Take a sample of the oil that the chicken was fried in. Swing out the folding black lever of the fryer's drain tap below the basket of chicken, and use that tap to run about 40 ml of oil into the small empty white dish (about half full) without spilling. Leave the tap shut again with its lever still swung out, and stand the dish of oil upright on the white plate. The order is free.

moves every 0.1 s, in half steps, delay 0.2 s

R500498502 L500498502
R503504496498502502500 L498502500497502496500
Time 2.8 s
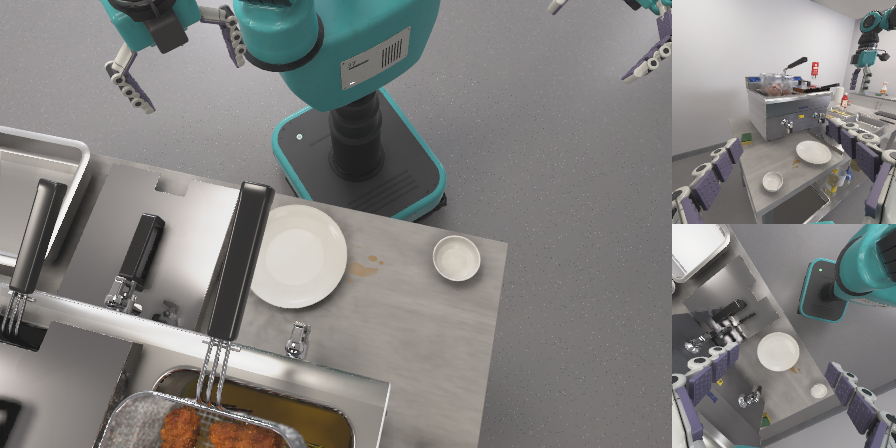C571 R449635346500600500586500551116e469578451 L575634355429507430430477568116e554575456

R508512489495508505500 L497508496492504487500
R518530470489516511500 L494522487480508471500
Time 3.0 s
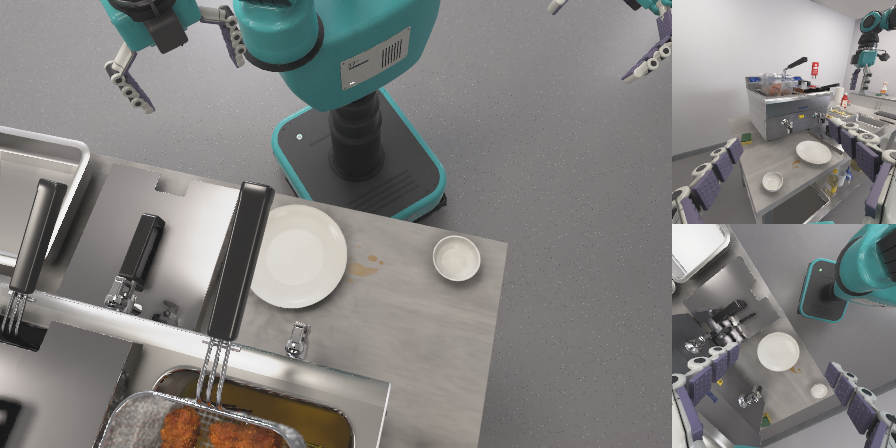C571 R449635346500600500586500551116e469578451 L575634355429507430430477568116e554575456

R529550449480526516500 L489538478468514455500
R542572429469534518500 L486554470453520439500
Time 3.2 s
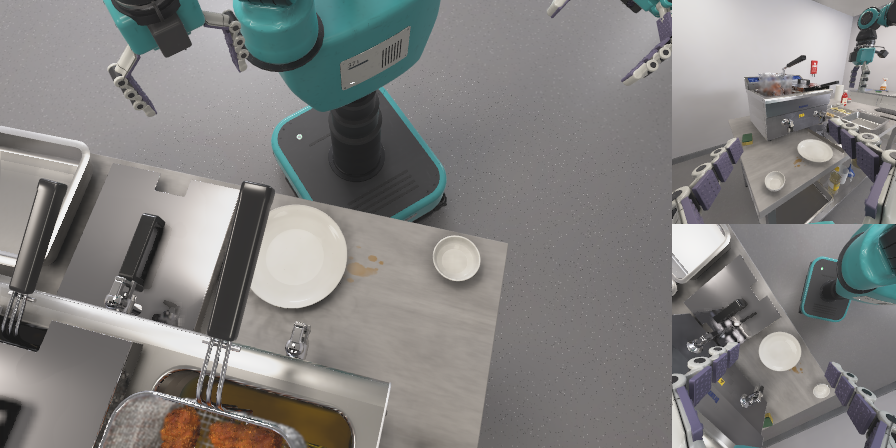C571 R449637345498600499587502549116e468578451 L574635355429508430430482569116e554575456

R550588414461540519497 L483568463445526426500
R555598404454542516500 L483574459438530419500
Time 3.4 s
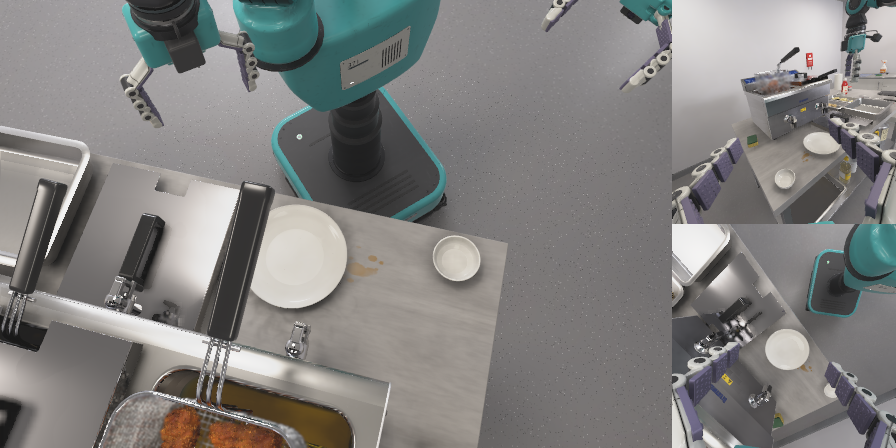C571 R451640342494600495590507544116e466578451 L574638353428510432431493572116e556576454

R559600401450542514485 L481578459434534417500
R559600401445540507500 L481578457432538418500
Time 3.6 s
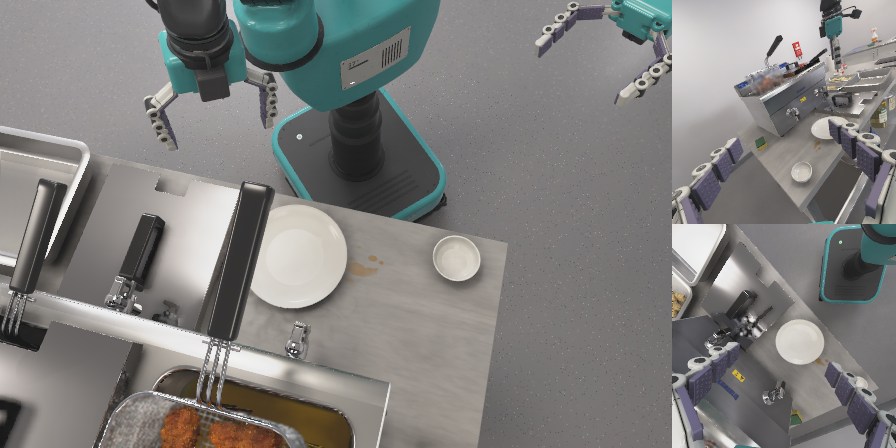C571 R455647335487598486593517532116e463578450 L572643350425514435437518576116e559577450

R561600401441536500477 L481578457432542420500
R561600401441530492500 L481576457432544422500
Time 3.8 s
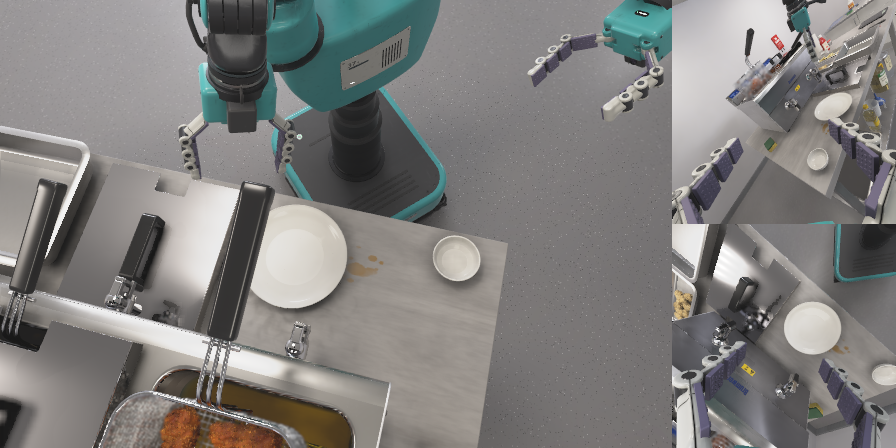C571 R461658324478594472595527514100e460577446 L571652346423521440457553574116e562579445

R561598401439526486473 L483574459431546426500
R559594405442520480500 L483574459431548428500
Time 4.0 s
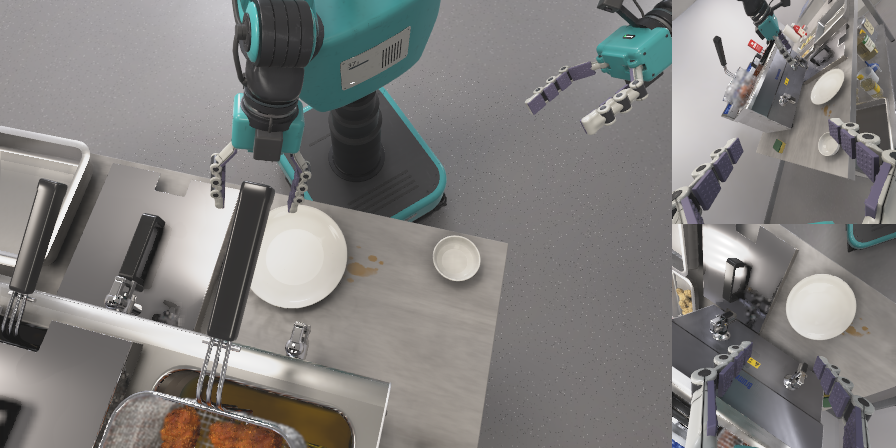C571 R466667315473587460596529499081e459575439 L569659342421527445480574564116e565582440

R556590411445516477484 L483572459430550432497
R550578424451510475500 L483572459432552435500
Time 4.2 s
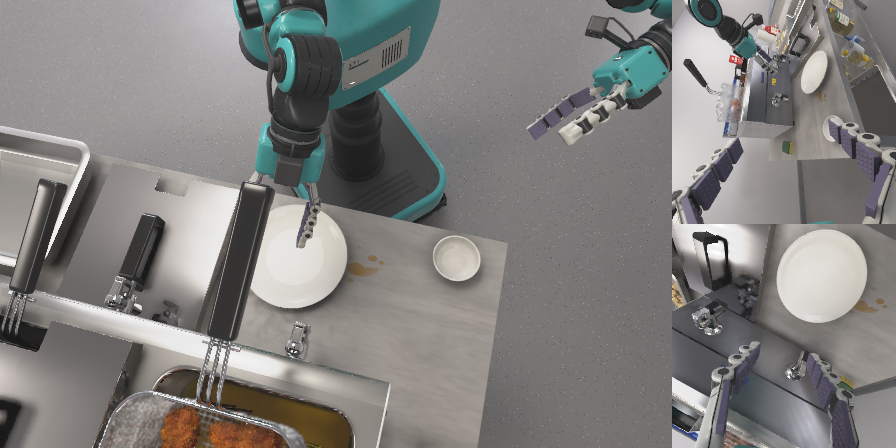C571 R471676307473580447596524487063e461574429 L567665338420533449505587548116e566584435

R543566437459506476497 L483572461431556439496
R530548454470504480500 L483572461431558441500
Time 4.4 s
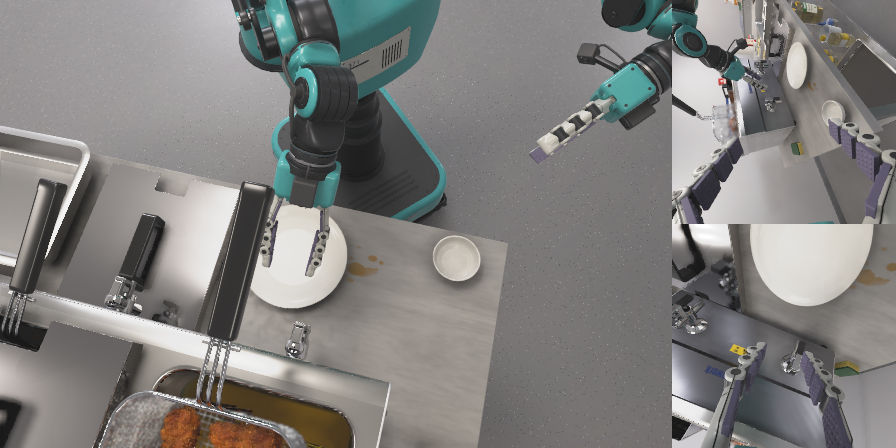C571 R476684299475572436597515479054e465574417 L566672335420538454529592527116e568587431

R520532468482502486500 L485570462431560443500
R510518483489500492500 L485570462431562445500
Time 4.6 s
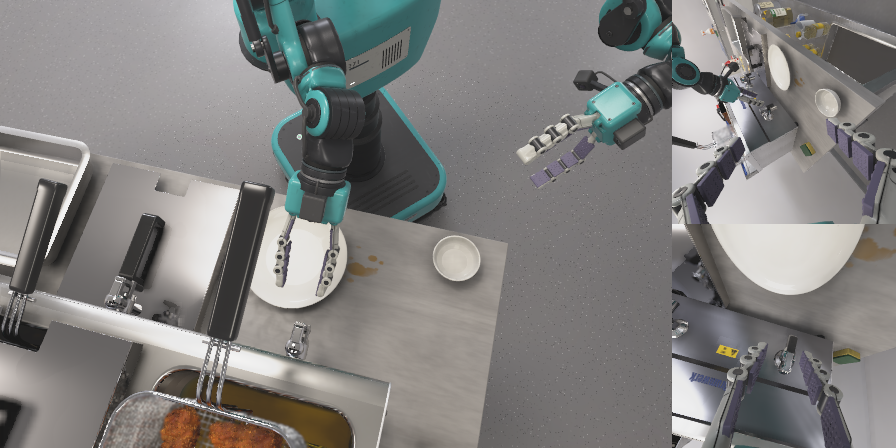C571 R478688295477567429597508477050e470575404 L565677332420543457543590509112e569589426

R505506495 L483570461432564447496
R502500500498500498500 L485570464434566449500
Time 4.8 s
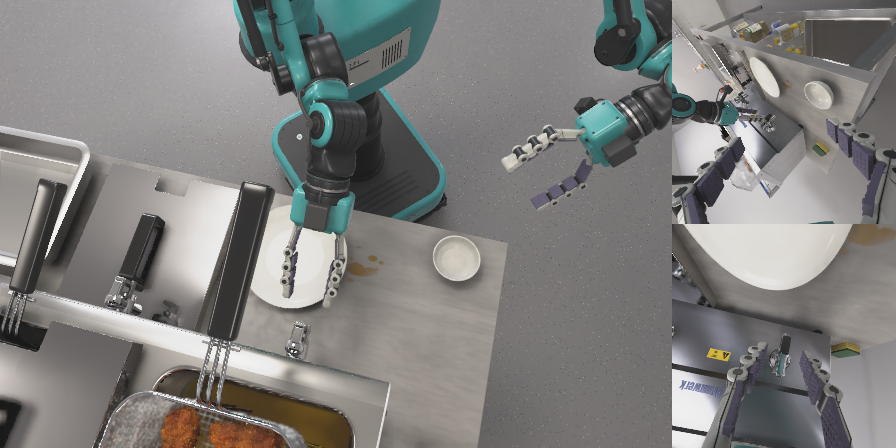C571 R481692291480562424597501475050e473578397 L563685327421549463559577476112e570593421

L485566464438566453500
L486562466441564458500
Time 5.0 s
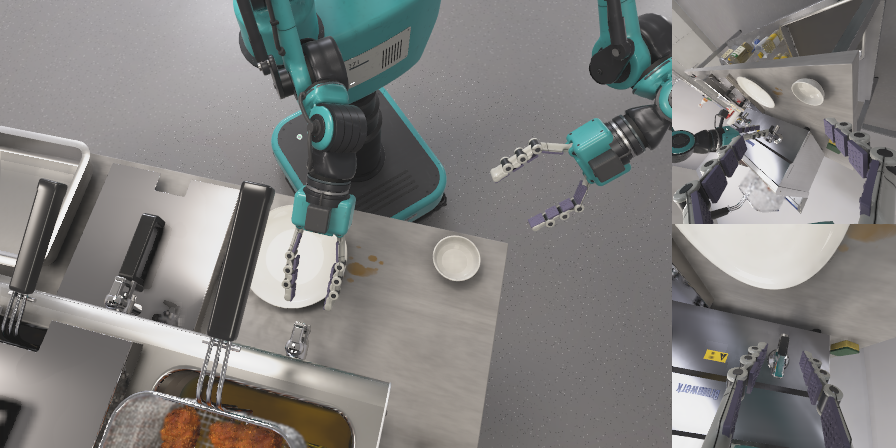C571 R481693290480561423597500476050e473579394 L562691324422554468562560450108e570596417

L486556470446560463500
L489550474452554469500
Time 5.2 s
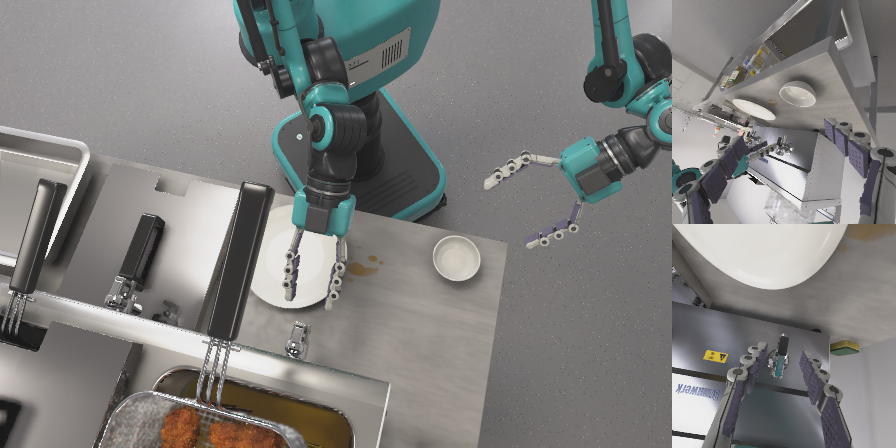C571 R481693290481561423597500475050e473579394 L561697321423558473557541429108e570600412

L491542479459546474500
L494532483468536480500
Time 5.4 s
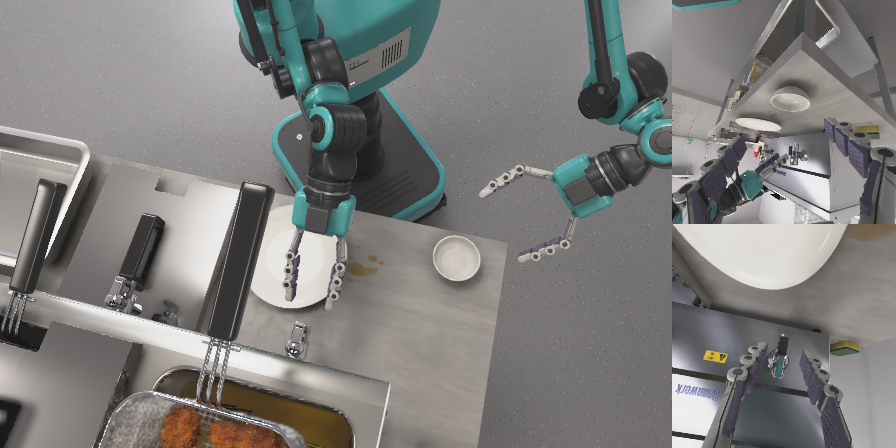C571 R481693290481561424597500475050e473579394 L559702318425562477546523414108e570603409

L496522487478526485500
L497512494487514490500
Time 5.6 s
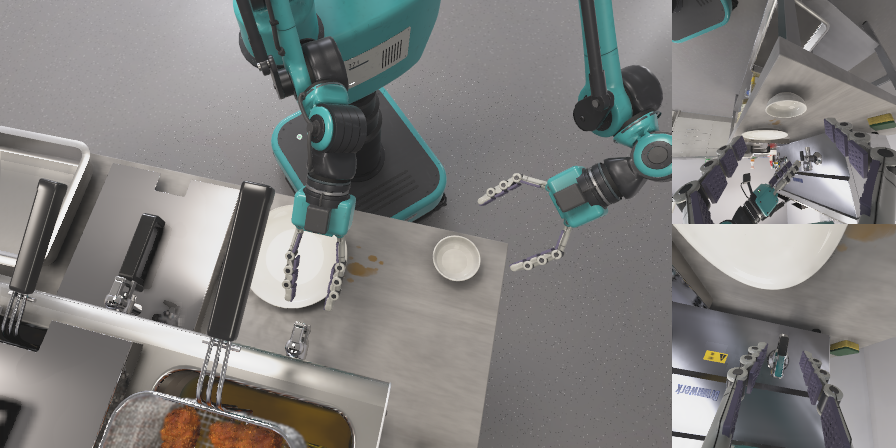C571 R481693290481561424597500475050e473579394 L559706316426564479535510407108e570606406

L498504498493506495500
hold
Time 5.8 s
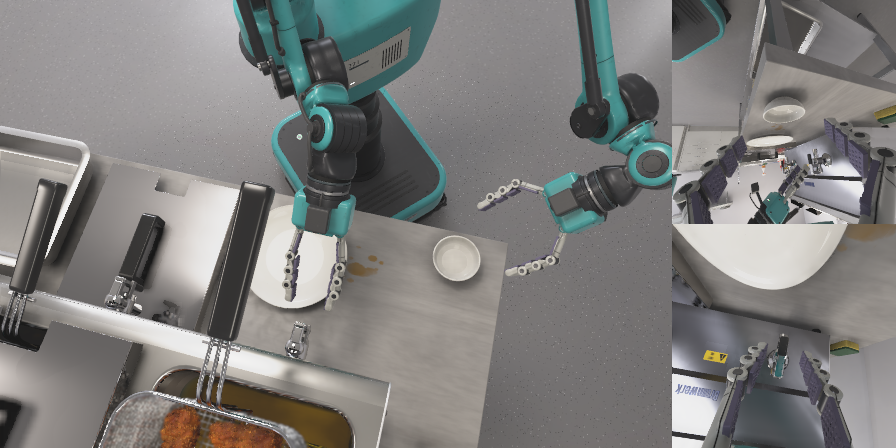C571 R481693290481561424597500475050e473579394 L558708315428566481528502404108e569608404

hold
hold
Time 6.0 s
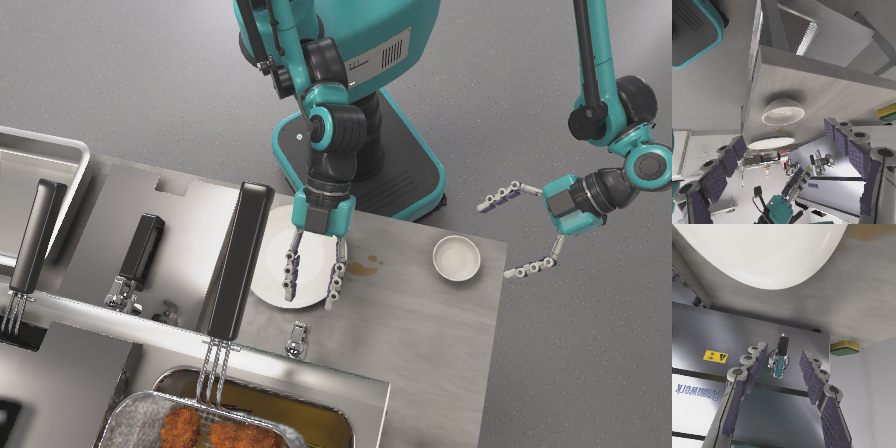C571 R481693290481561424597500475050e473579394 L558708314428567480526500404108e569608404

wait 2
R499494504 L499494504
L499492504
hold
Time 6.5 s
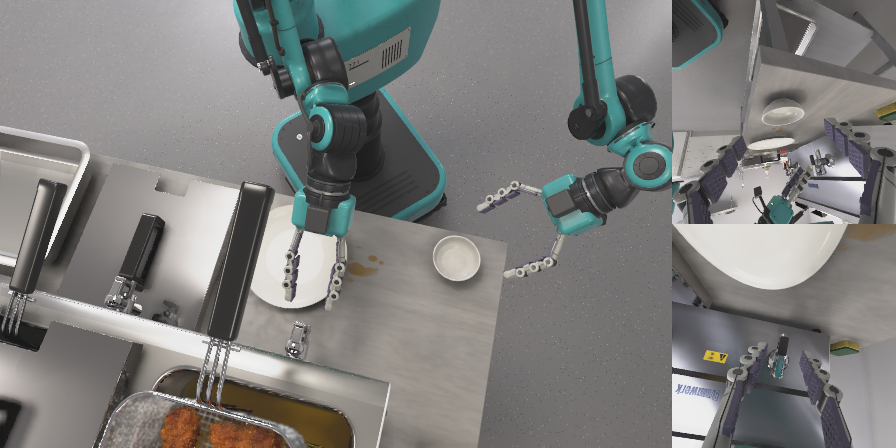C571 R481693290481561424597500475050e473579394 L558708314428567480527500404108e569608404

R500494502 L501494504
hold
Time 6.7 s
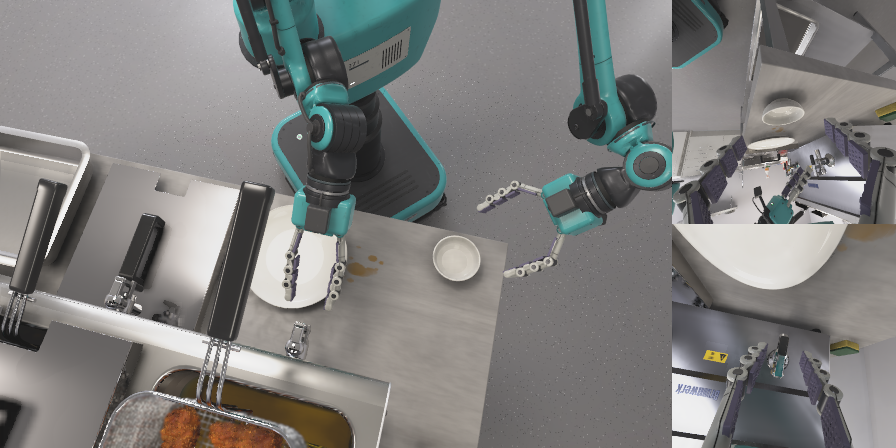C571 R481693290481561424597500475050e473578395 L558708315428567480527500404108e569608404

hold
hold
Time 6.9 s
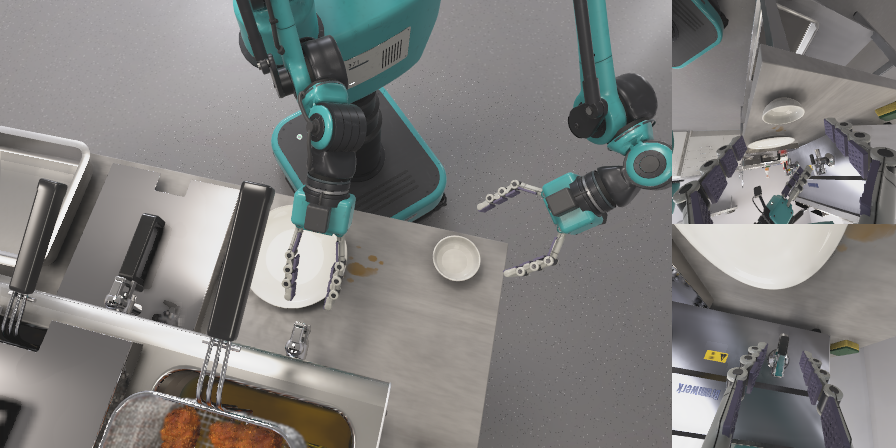C571 R481693290481561424597500475050e473578395 L558708315428567480527500404108e569608404

R498500498500500500497 L494502501
R497506492500500500493 L486510498
R494516481500498500500 L472524494
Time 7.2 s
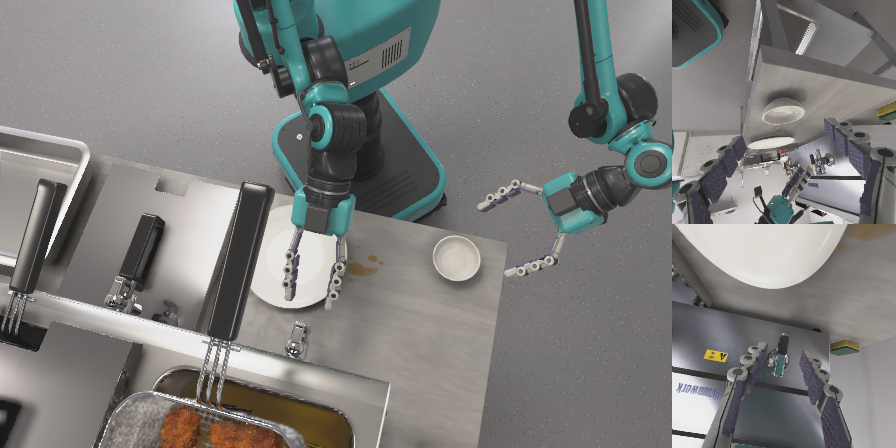C571 R481692290481562424597500475050e473578395 L558708315428567480527500404108e569608404

R492522471500498500495 L461536491
R489528462 L451544488
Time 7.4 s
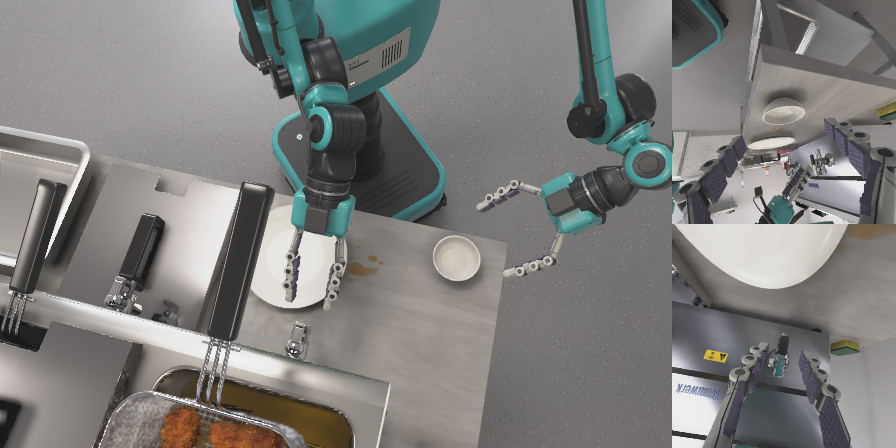C571 R481693290481562424597500475043e473579394 L558709315428567480527500404108e569608404

R489530460500498500500 L447548487
R491528464 L451542490
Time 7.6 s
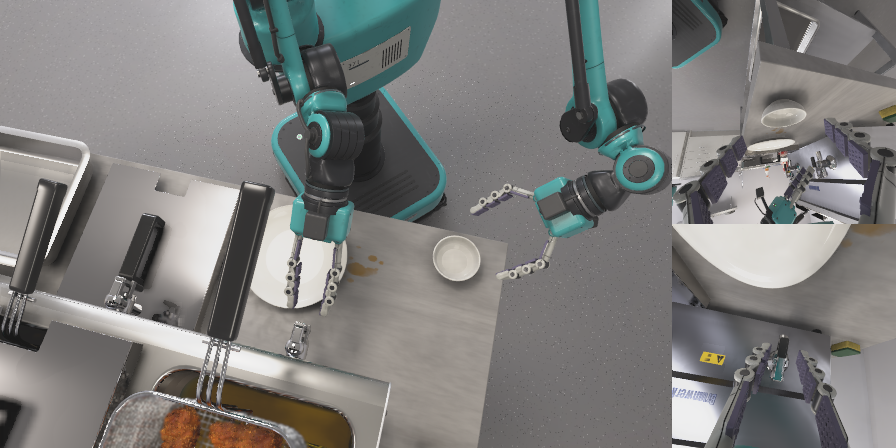C571 R481695287481561423597500476037e474580391 L555711314428567480527500404108e568609402

R492522471500498500496 L461536491
R494514481 L474522497
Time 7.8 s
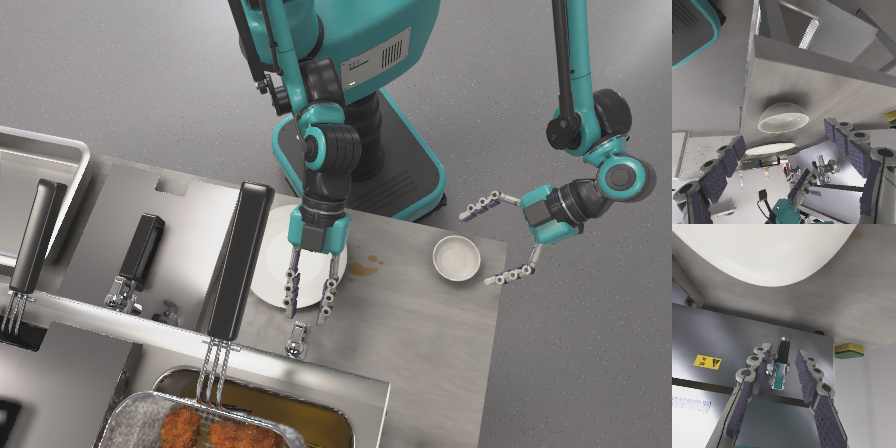C571 R479698284481562423597500476038e475582386 L550716313428567480527500404108e566612400

R497508490 L484512498
R501502496
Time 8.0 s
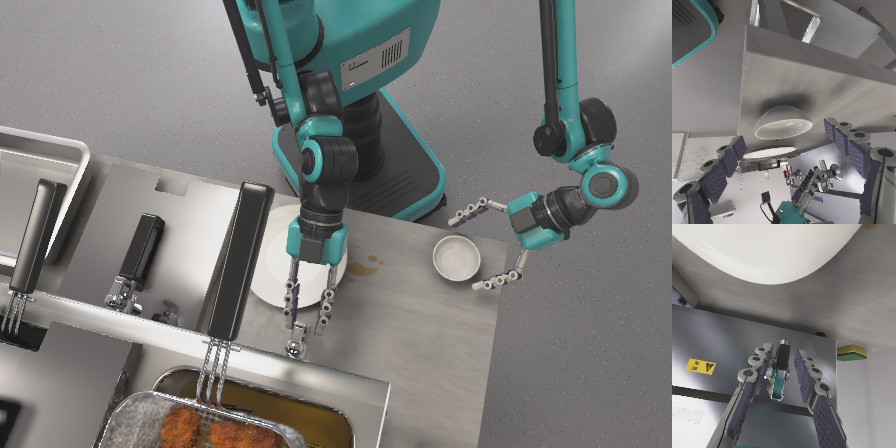C571 R479700280482561423597500477034e475584382 L546719311428567480527500404108e565614398

R500498500
hold
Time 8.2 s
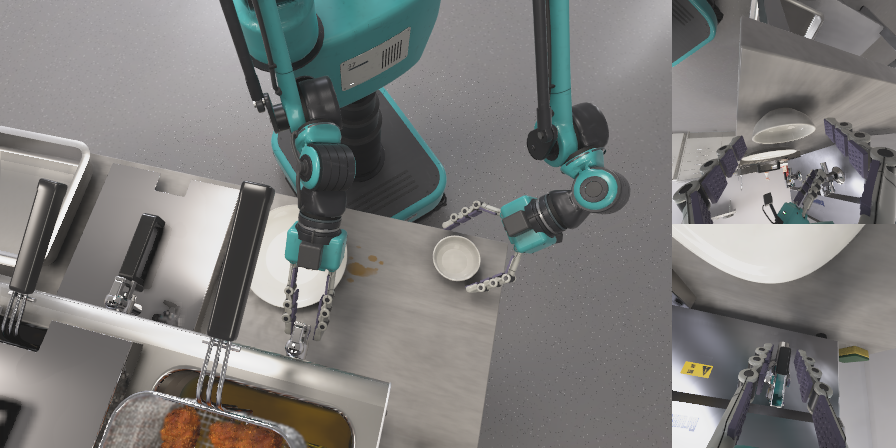C571 R478702279482562423597500477034e475585380 L545721311428567480527500404108e565615397

R500496502500500500479 L500498502500500500468
hold
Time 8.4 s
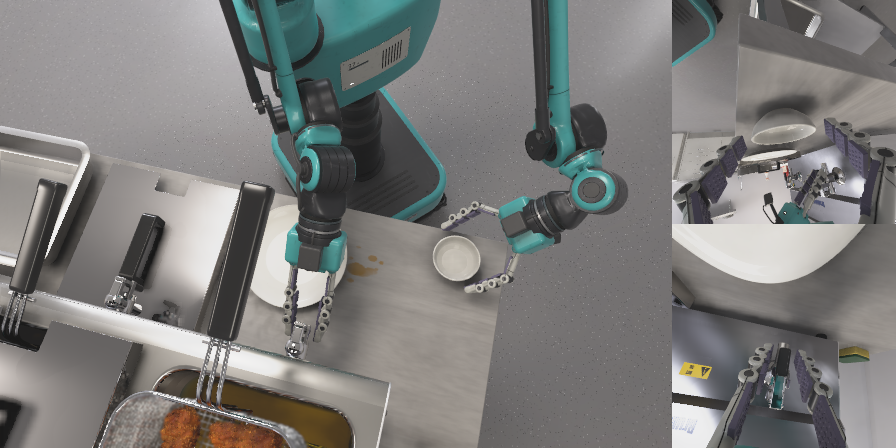C571 R478702279482562423597500477034e475585380 L544721311428567480527500404108e564615397

hold
hold
hold
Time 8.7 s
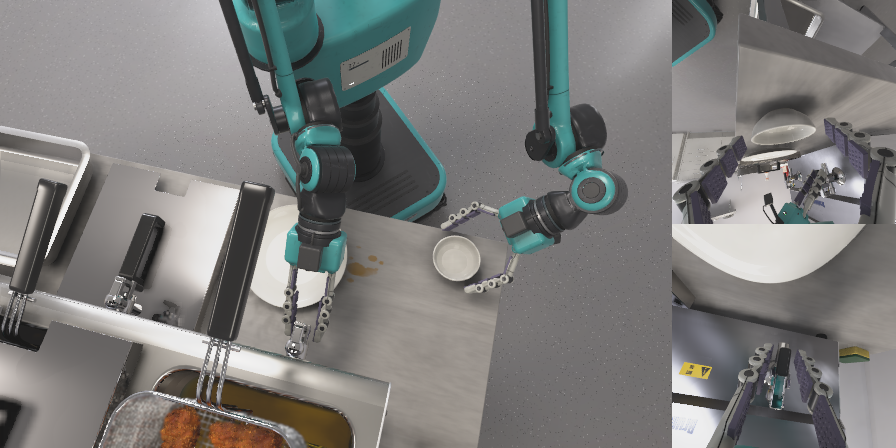C571 R478702279482562423597500477032e475585380 L544721311428567480527500404107e564615397

L501496504
R500496502500500500495
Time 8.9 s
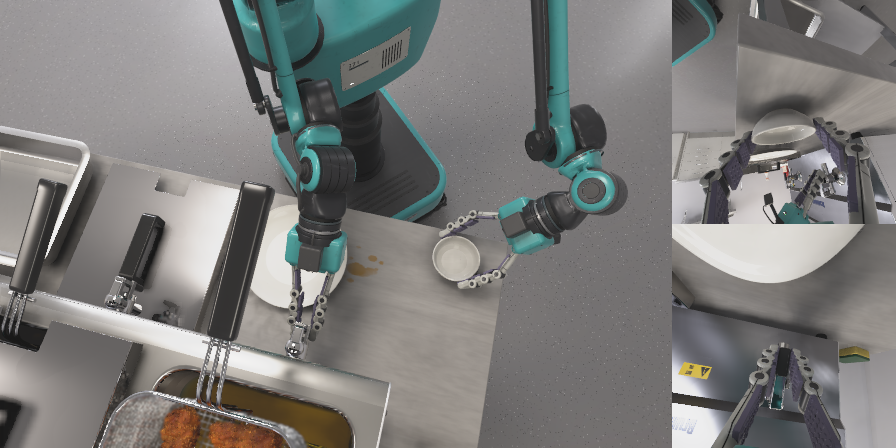C571 R478702279482562423597500477016e475585380 L544721311428567480527500404084e564615397

hold
L500496502500500500490
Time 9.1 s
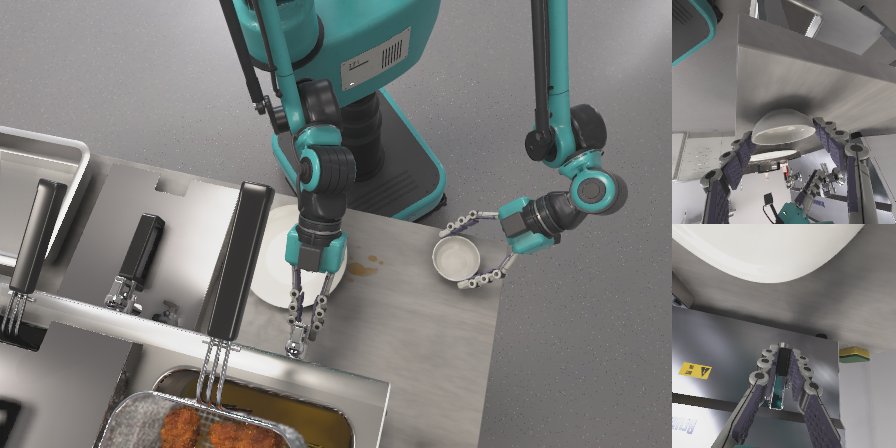C571 R478702279482562423597500477016e475585380 L544721311428567480527500404083e564615397

hold
hold
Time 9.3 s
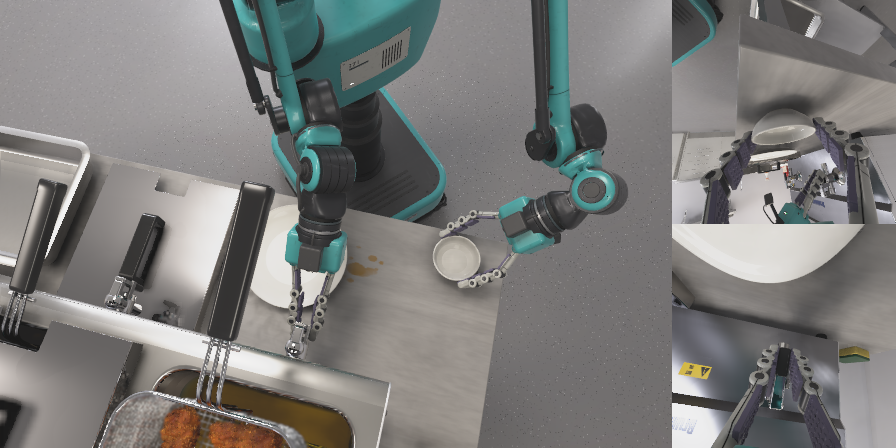C571 R478702279482562423597500477016e475585380 L544721311428567480527500404083e564615397

hold
hold
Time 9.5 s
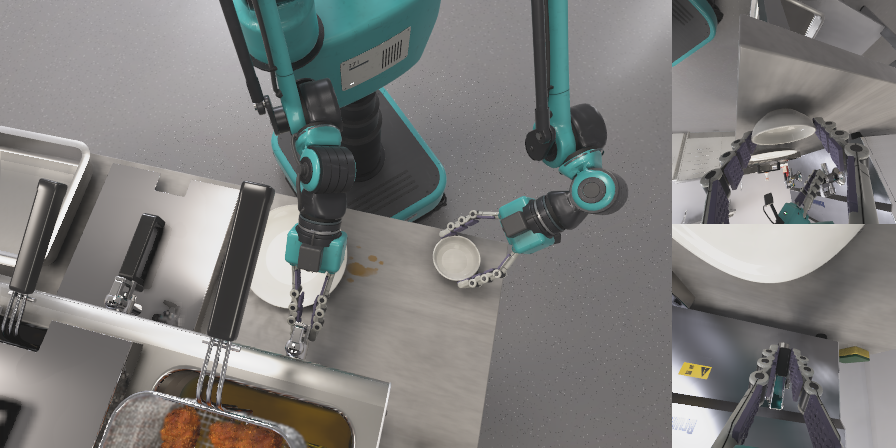C571 R478702279482562423597500477016e475585380 L544721311428567480527500404083e564615397

R501494506 L500488502
R502494512504500501500 L498480502
R503490523508500499500 L492464497
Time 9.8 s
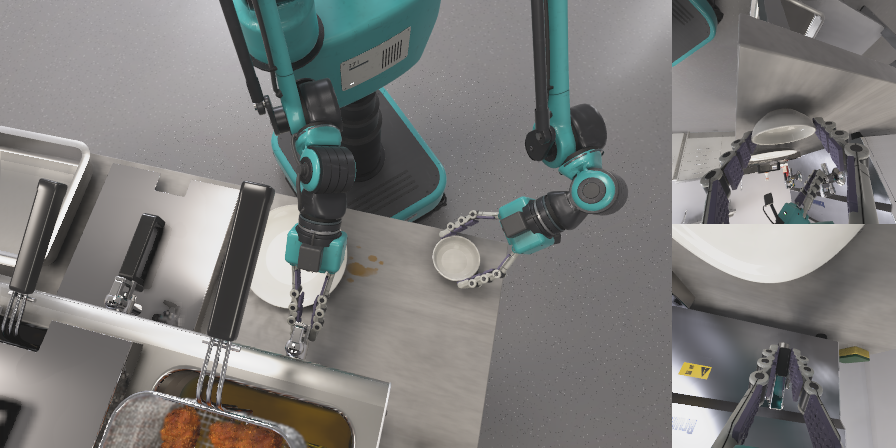C571 R478702279482562423597500477016e475585380 L544721311428567480527500404083e564615397

R506488533512500498500 L483454492
R507482541514500498500 L466452479
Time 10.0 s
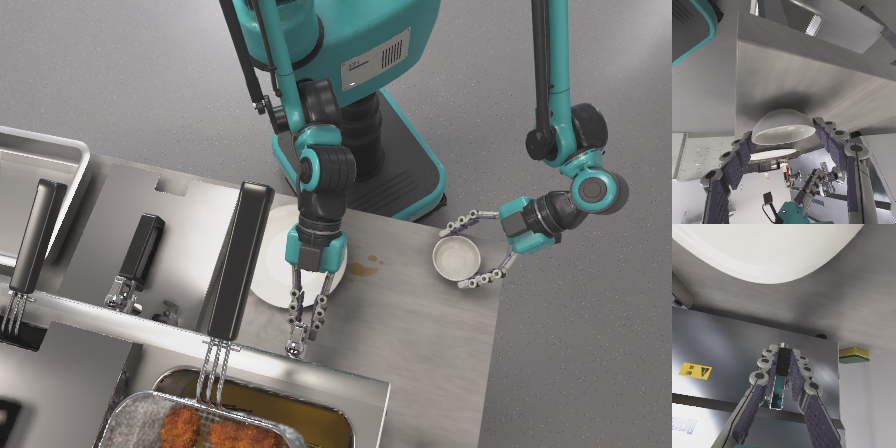C571 R478702279482563424597500477016e475585380 L544720311428567480527500404083e564614397

R508474545517500496500 L446458469500502500500
R508466545519500496500 L425472454
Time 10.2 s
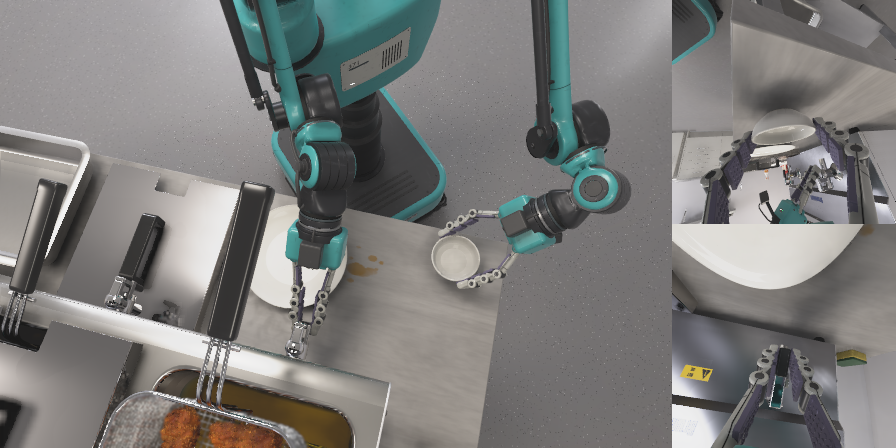C571 R479701281483566427597500477017e474584383 L543716310429567481527500404083e563612398

R507460541519500496500 L409486442498504502500
R505454535518498498500 L398496434
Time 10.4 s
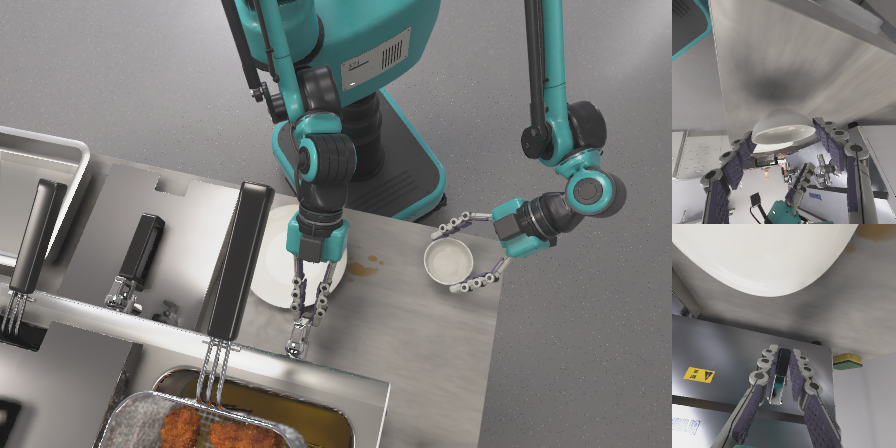C571 R480701284484570430597500477017e473582387 L539714307429567481526501404083e561611399

R504450529518498498500 L394502432498502502500
R503446523516498498506 L392502429498502500500
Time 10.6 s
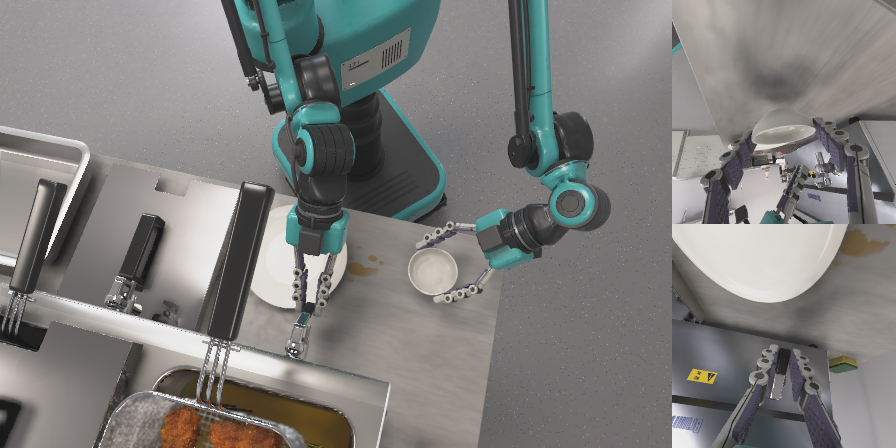C571 R481698288485574435597499477017e472579393 L532712303428567482525501403083e557612397

R500444516516498500504 L392504429
R499446510514500502500 L394504432498502500500
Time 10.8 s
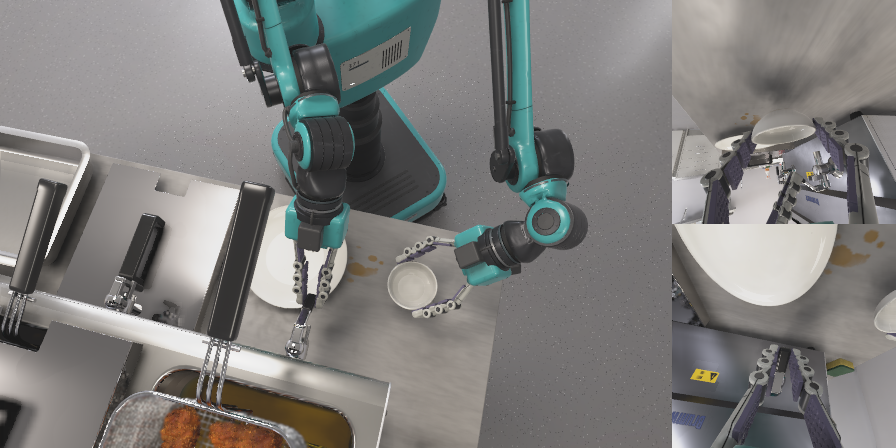C571 R481695290486579440597499477017e470577398 L523713297428567482524501403083e553615394

R497452506512498502500 L398506432
R498462502508498501500 L403510439500502502500
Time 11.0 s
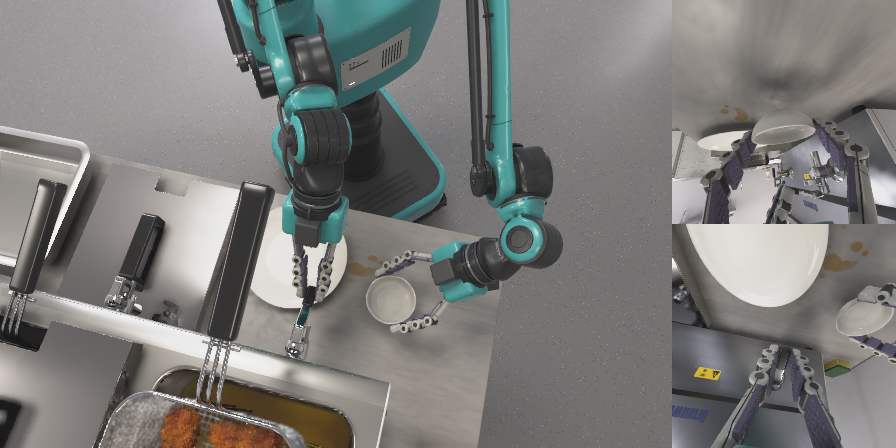C571 R482691292488583445597498477017e468576403 L514713291428567483523500403083e549619391

R496470499506498503500 L412514446
L423518456
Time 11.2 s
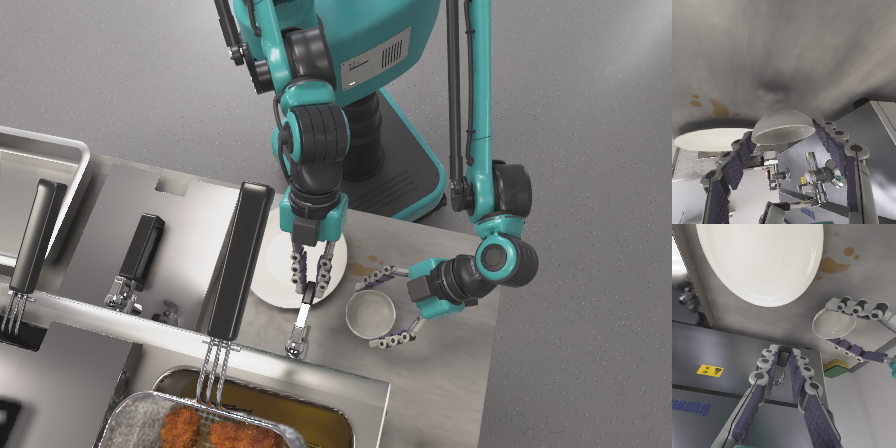C571 R482687293489586450597499476017e467575406 L503714284428567484522500403083e545624388

L434520461
L441518470
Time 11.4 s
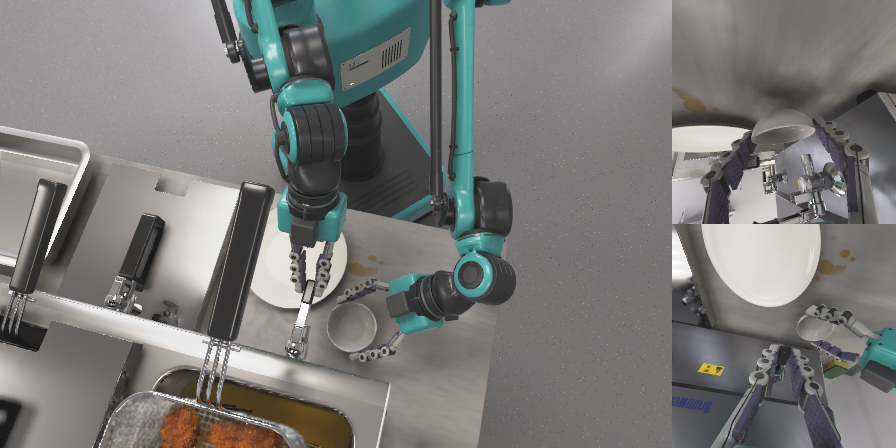C571 R482685293490587452597499476017e467575408 L497715280427567485522501402083e541629386

L449514475
L458506482
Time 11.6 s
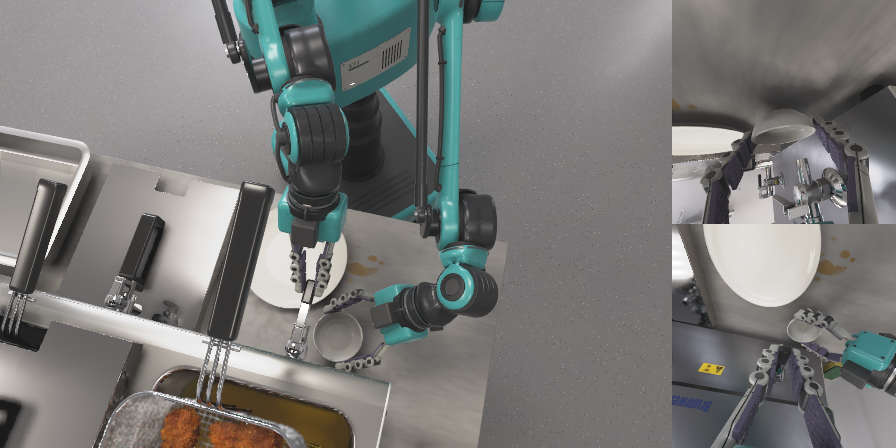C571 R482685292489587452597499477016e467575408 L490718275427567485522501402083e539635384

L467502488
L478498495
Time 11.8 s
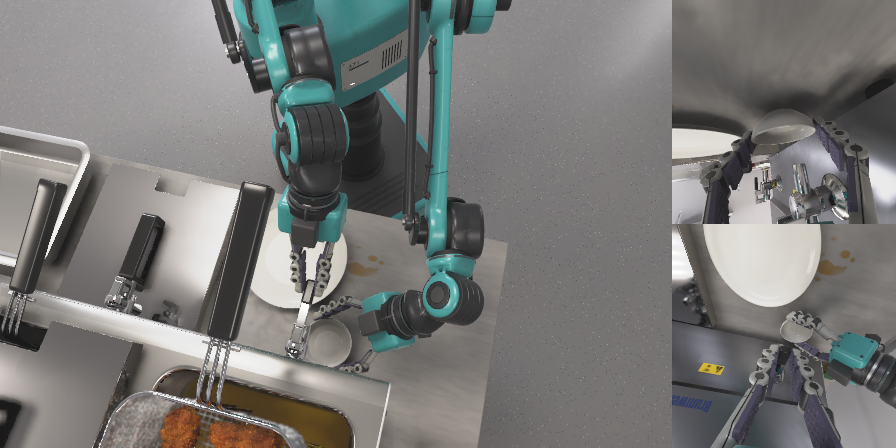C571 R482685292489587452597499477016e467575408 L485720273427567484522501402083e536639383

L484496498
hold
